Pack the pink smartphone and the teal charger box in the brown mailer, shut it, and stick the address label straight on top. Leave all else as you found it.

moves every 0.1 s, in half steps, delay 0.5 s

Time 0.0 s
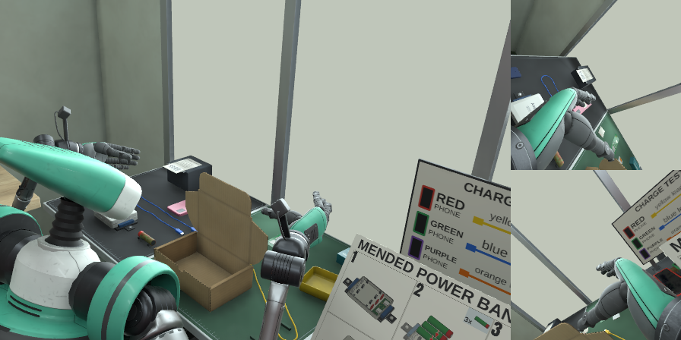C524 R525620477469511595593483532096t515488623i521606624m504606625r487607622l472604602e495693386 L422631559599515499504470405096t515512623i521394624m504394625r487393622l472396602e333687553

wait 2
Li501500500r500511501l500502501
Li502500500m501500500r500542494l502524507
Li502500500m502500500r502563467l506554496
Lr503550448l507561468
Ll505538455
Ll501511465
Ll500500486
Lr500500498l501500496
Lr500499496l501499497
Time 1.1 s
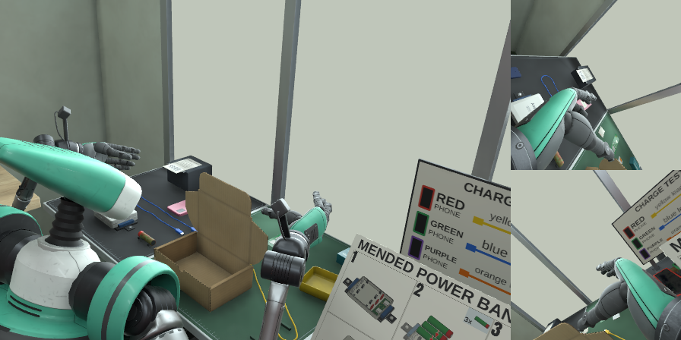C524 R525620477469511595593483532096t515488623i521606624m504606625r487607622l472604602e495693386 L422631559599515499504470405096t515512623i523395624m505394625r488450602l476438605e333687553

Ri501500500r500489501l500498501 Ll500499497
Ri502500500m501500500r500458494l502476507 Lr500500498
Ri502500500m502500500r502437467l506446496 Lr500500499
Rm502500500r503450448l507439468
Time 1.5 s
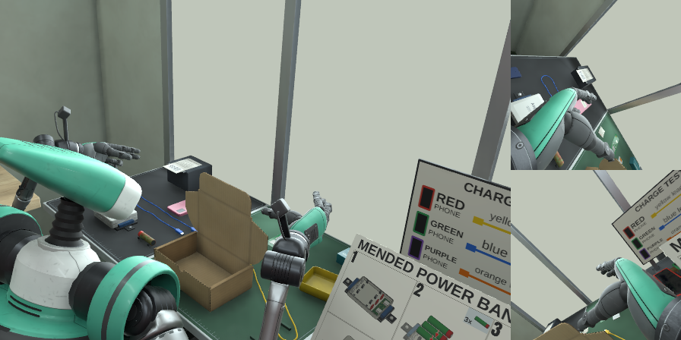C524 R525620477469511595593483532096t515488623i521606624m504606625r487607622l472604602e495693386 L422631559599515499504470405096t515512623i523394624m506394625r490460570l478462563e333687553

Rl505462455
Rl501489465
Rl500500486
Rr500501495l501500495
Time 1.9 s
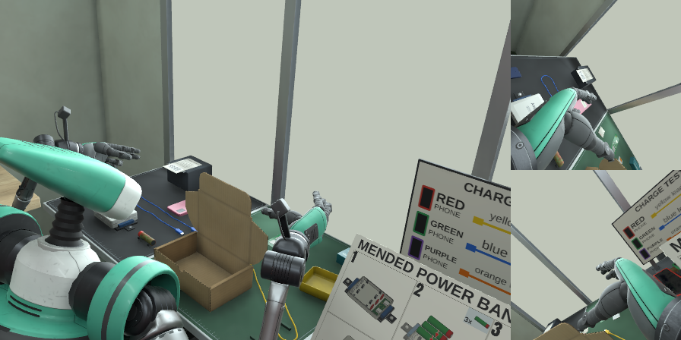C524 R525620477469511595593483532096t515488623i522605624m504606625r487589622l472597606e495693386 L422631559599515499504470405096t515512623i523394624m506394625r490460567l479461560e333687553

R499494498l501501497 L499494498
R497482495r500500498l501500499e507494512 L497480495e502486494
R497466495502500499500r500500499l500501499e510484517 L497464495502500499500e502474486
R495454495e509470515 L497452495e499462481
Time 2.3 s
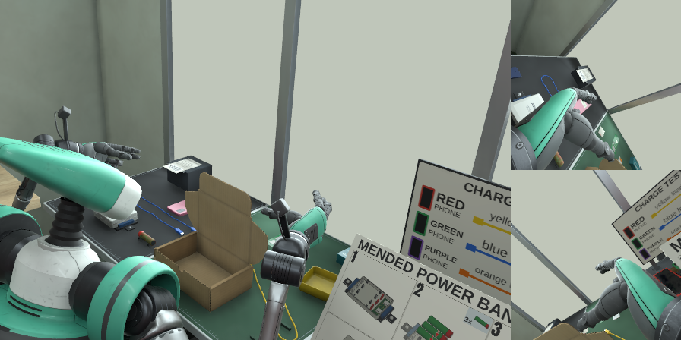C524 R525620477469511595593483532096t515488623i523606624m506606625r490539571l478538564e495693386 L422631559599515499504470405096t515512623i523394624m506394625r490460566l479461560e333687553

R497448495e511460511 L499450496e504456485
R499448498e509454506 L498448499e502454484
R499458502e501458502 L500456500e499460481
R499462502e498460501 L500460500e497464479
